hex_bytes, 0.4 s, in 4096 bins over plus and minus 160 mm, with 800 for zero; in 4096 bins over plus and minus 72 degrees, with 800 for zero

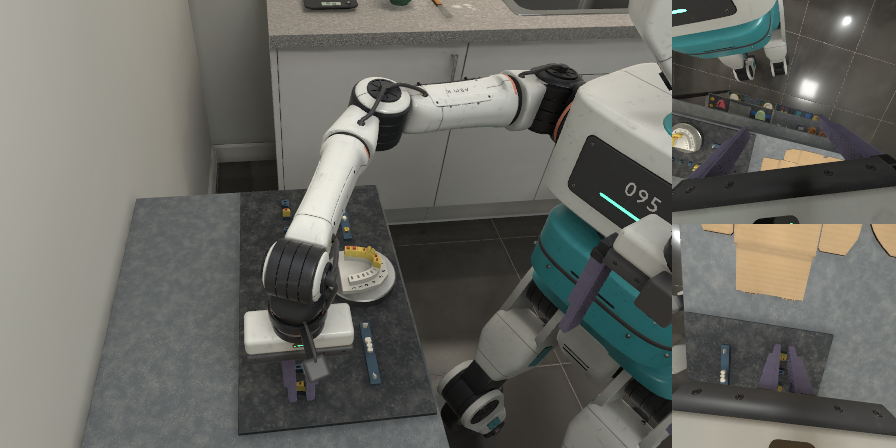R -30 689 368, 0 100 0, -99 0 -13, 13. L 319 491 293, 0 100 0, 51 0 -86, 128. Camera 1584, 2 70 72, 100 -3 0

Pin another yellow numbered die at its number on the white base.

6F47445957FE8008CAF13800800800800800800000
